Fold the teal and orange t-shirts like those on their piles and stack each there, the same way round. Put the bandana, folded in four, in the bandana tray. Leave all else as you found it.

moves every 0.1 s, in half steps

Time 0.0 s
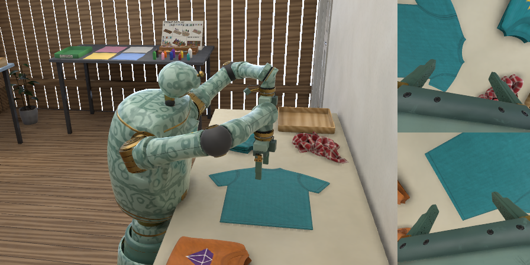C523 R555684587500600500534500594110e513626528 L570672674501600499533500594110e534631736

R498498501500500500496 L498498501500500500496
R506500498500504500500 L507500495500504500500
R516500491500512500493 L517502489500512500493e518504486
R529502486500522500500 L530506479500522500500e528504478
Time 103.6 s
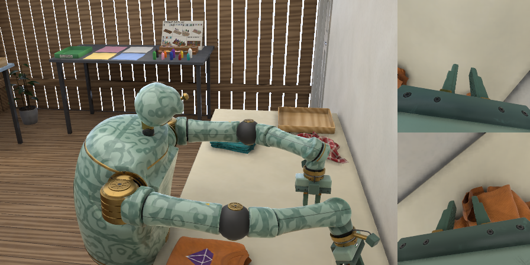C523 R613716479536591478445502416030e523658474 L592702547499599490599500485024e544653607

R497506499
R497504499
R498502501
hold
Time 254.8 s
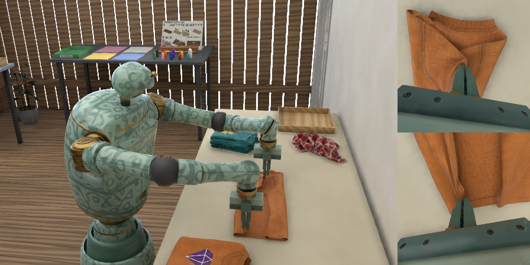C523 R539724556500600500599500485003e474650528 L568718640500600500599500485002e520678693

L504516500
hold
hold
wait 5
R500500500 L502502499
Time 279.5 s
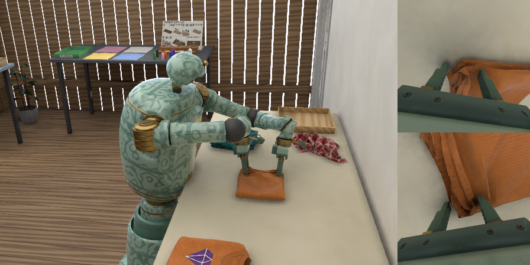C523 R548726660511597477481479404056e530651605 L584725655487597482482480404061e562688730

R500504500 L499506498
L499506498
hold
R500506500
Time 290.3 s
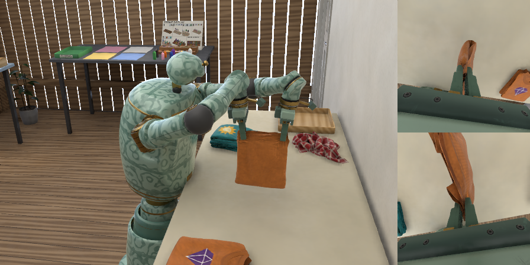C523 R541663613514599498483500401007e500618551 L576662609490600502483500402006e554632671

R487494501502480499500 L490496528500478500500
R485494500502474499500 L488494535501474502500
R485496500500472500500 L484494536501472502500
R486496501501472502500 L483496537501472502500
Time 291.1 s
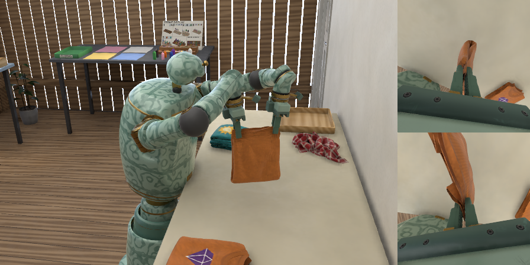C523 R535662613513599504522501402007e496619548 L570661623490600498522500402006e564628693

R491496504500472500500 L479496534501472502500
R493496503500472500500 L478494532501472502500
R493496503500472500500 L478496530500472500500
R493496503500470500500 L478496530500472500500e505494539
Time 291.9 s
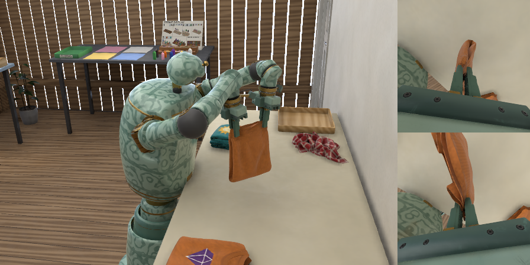C523 R533661614511599509560501420007e495619546 L561660636492599493560499420006e565623710

R494498507500472500500 L473496530501472502500
R496498506500472500500 L473496530501472502500
R498496505500472500500 L473496530500472500500
R498496505500470500500 L471496529500472500500
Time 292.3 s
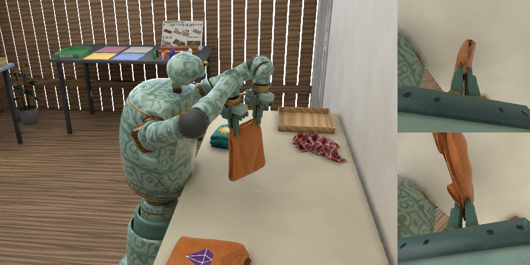C523 R532660616509599511575501434007e495619546 L555659642494599492575500434006e564619718

R499498507500470500500 L471496529500472500500
R499498507500472500500 L470498527501472502500
R499498507500472500500 L470498527501472502500
R499498507500472500500 L469498525502472499500
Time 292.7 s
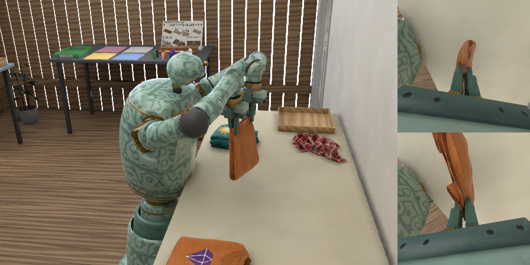C523 R532660617506599513588501452007e496620547 L549659648495599490587500452006e561615725

R500498506500478500500 L474498521502478499500
R500498504500486500500 L482498514500486500500
R499500503500492500500 L492498507500492500500
hold
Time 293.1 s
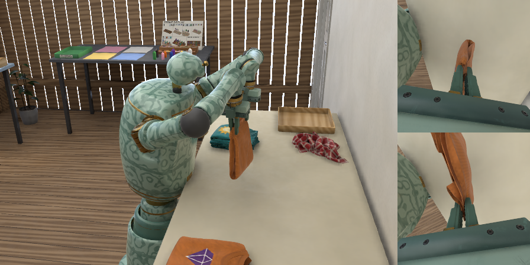C523 R532660618505599513593501463007e497619548 L545659651497599490593499462006e559613728

L498498501
hold
hold
hold
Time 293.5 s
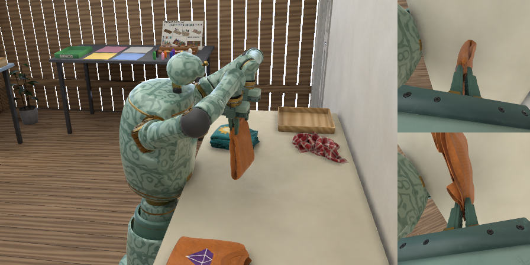C523 R532660618505599513593501463007e497620548 L544659652497599490593500463006e559613728

B500499500
B499495501
B498489502
B497483502
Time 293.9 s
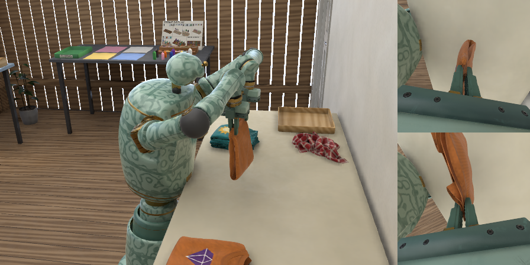C523 R531660617504599513593501463007e496620546 L544659650497599490593500463006e557613726

B496478502
B495473503
B494468505
B493463505
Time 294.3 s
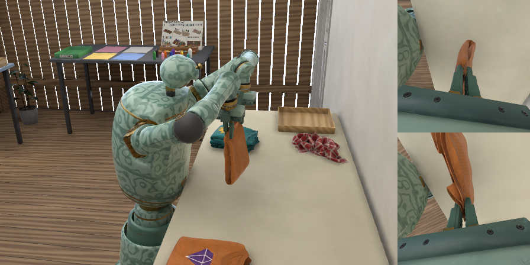C523 R526660607504599513593501464007e492620536 L538659641497599490593500464006e551613717

B492459505
B492456506
B491452506
B490449506
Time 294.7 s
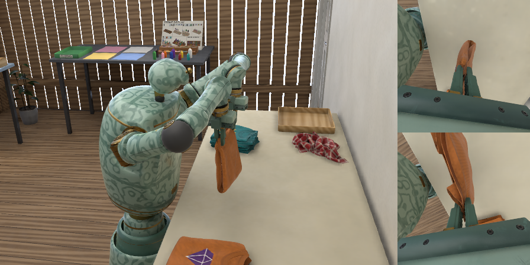C523 R517660592504599513594501465007e484620520 L528659626497599490594500465006e540613702

B490446507
B490444507
R500498500 B490442507
B490441508
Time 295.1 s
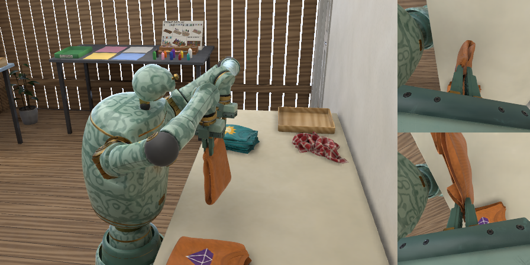C523 R506660572504599514594501467007e475620500 L517659606497599490594500467006e527613683

B489440508
B489441508
B489442507
B489442507
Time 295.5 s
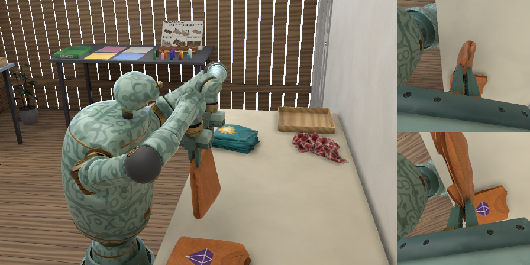C523 R495660551504599514595501469007e465619478 L505659585497599490595499469006e514613662

B490443507
B490445507
B490447507
B491450507
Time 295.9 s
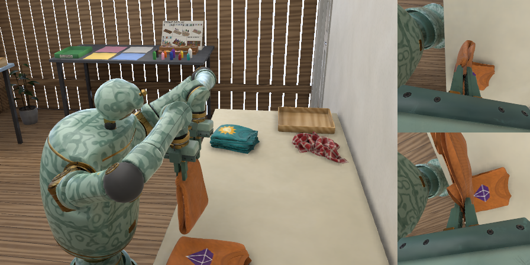C523 R486660530503599514596501472007e457619457 L494659565498599490596500471006e501613642

B492454506
B492458505
B493462505
B494466504
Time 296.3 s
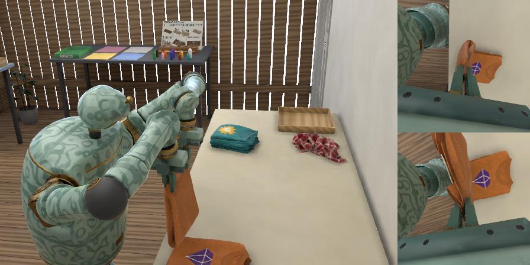C523 R478660515503599514596501473007e451619441 L487659549498599490596500473006e492613627

B495470504
B495475503
B496481502
B497486502
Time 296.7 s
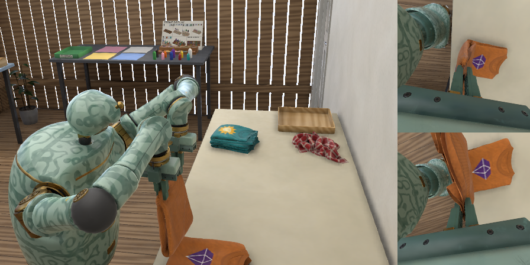C523 R474660505503599514597501474007e448619432 L482659540498600490597500474006e487613618

B499492501
hold
hold
hold
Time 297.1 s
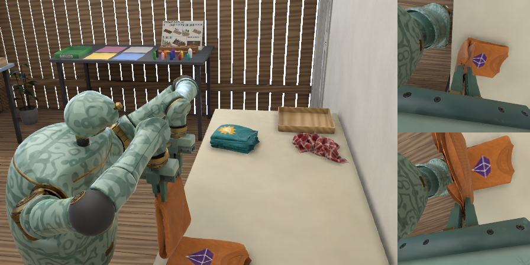C523 R474660504503599514597501474007e447619430 L482659538498599490597500474006e486613616

hold
hold
hold
hold
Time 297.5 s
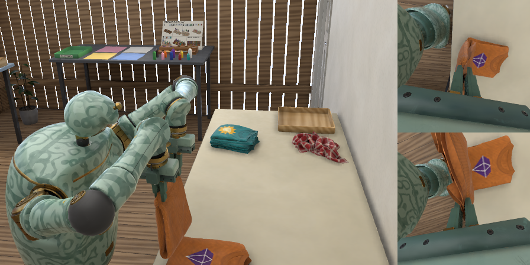C523 R474660504503599514597501474007e447619430 L481659538498599490597500474006e486613616

hold
R498500501 L498500501
R496510500 L496510500
R493524499 L493524499
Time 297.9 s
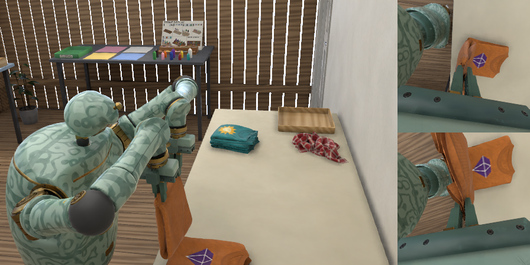C523 R473661504503599514597501474007e447620430 L481660538498599490597499474006e487613616

R492532497 L490534497
R493536494 L492536497
R500532496499498498500 L499532496
R507528497 L506526498499498498500
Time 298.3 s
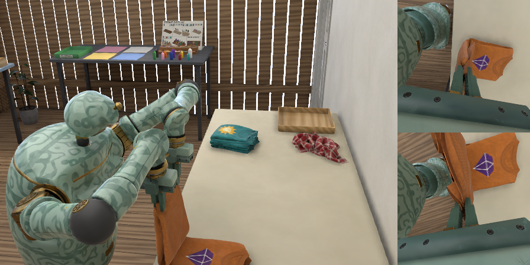C523 R472668503503599514597500475007e448624428 L480667537498599490597500474006e489617615

R517524495498498494500 L516524498498498494500
R527520493499500492500 L527520493497500493500
R538518491498500490500 L538518491498500490500
R543518489497500488500 L546520490497500486500
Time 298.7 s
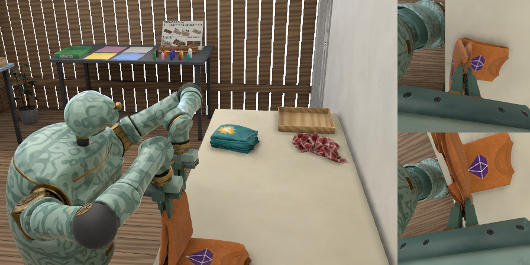C523 R478673502508599513597495475007e449626427 L486672536503599489597494474006e491620615

R545520489497498486500 L546522490497498486500
R546524490497498486500 L546524490497498488500
R545528489497500488500 L545528489497500488500
R547530488497500488500 L547530488497500488500
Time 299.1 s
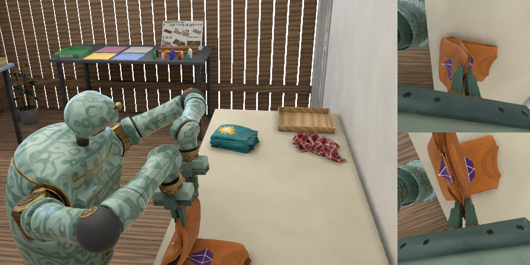C523 R488679499517598511596486475007e450629427 L496678534511599487596486475006e493625614

R547530488497500488500 L545532489497500486500
R546532490497500488500 L544534491497500488500
R544534491497500488500 L544534491496500489500
R543536489497500488500 L543536489496500489500
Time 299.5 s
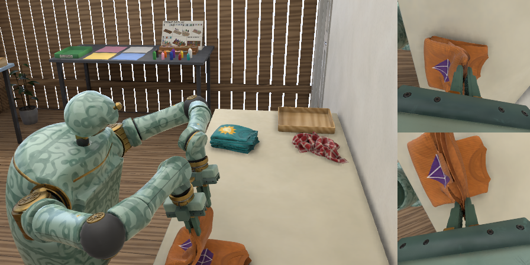C523 R499686497524597509594478475007e452633428 L506685532519597485594478475006e496632613

R541536490497500488500 L541538490497498488500
R539538491497500488500 L539538491497500488500
R538538491497498488500 L538540491497500488500
R536538492497498488500 L536540492497500486500
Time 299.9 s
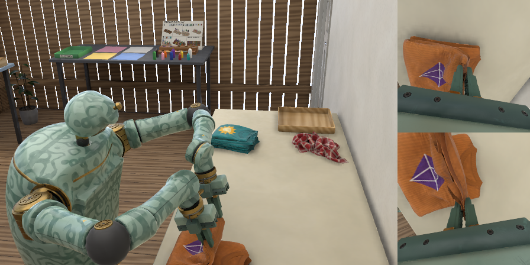C523 R508695495532595507593471476007e454638428 L515694530526595484592470475006e498639611

R531536492497500488500 L532536494497500488500
R529534493497500488500 L529532493496500491500
R526530494498500490500 L526530494496500491500
R524530495498500490500 L524530495498500490500
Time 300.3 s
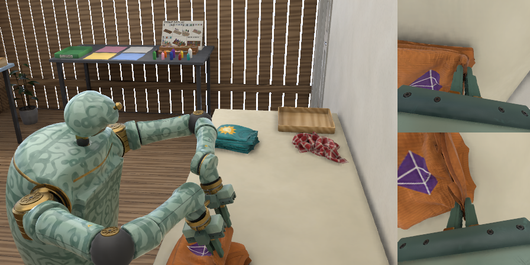C523 R514702494538592506590464477007e456643429 L521701528532593482590464476006e499646610

R522530496498500490500 L522530496497500488500
R519526494496500491500 L519528494496500491500
R514520497497500493500 L514520497497500493500
R508512499500500494500 L508512499
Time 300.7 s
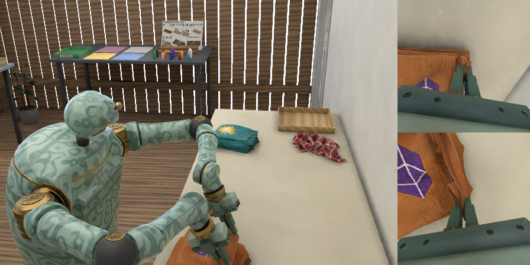C523 R519709492544590504588458477007e457647429 L526708527539590480587457477006e500651610

R504504499 L503506501499498496500
R500500500499500498500
R500500500
R500500500499500498500
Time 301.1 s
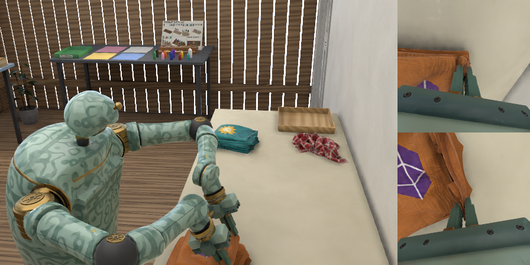C523 R519710492545589504587457477007e457647429 L527709527540589480587456478006e500651610

hold
hold
R498498501
hold
L499500498
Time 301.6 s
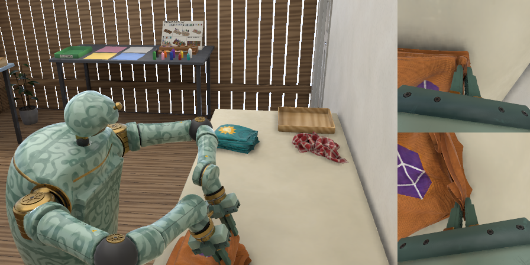C523 R519710492545589504587457477007e457648429 L527709527540589480587456478006e500651610

hold
hold
L500498500
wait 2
R494488500500500504500 L494488500501502504500
R486476503501500508500 L486476503503502507500
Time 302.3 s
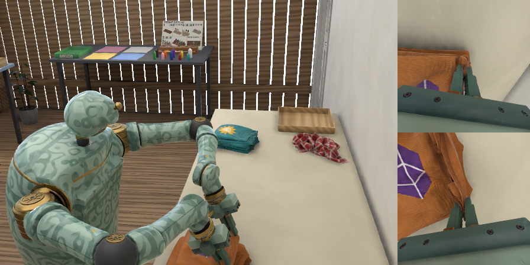C523 R519709492544590504588458477007e457647429 L527708527539590480587457477006e500651610

R476466505503500512500 L476466505503500514500
R470458506505500517500 L471458507505500517500
R466454507504500520500 L467454509506500519500
R465454510503500518500 L464454508506500519500
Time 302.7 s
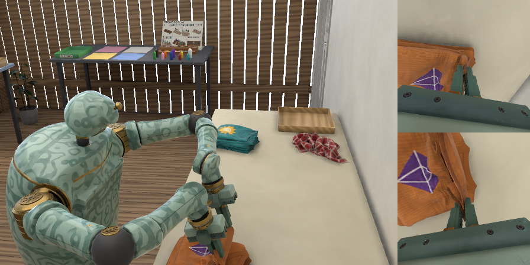C523 R513700493533594507592470476007e456641429 L521699528528594483592468475006e499644610

R463454510502500516500 L462454509505500517500
R461452509504500516500 L462452509504500516500
R456452509503500514500 L459452510503500514500
R454454510503500512500 L454452510503500514500
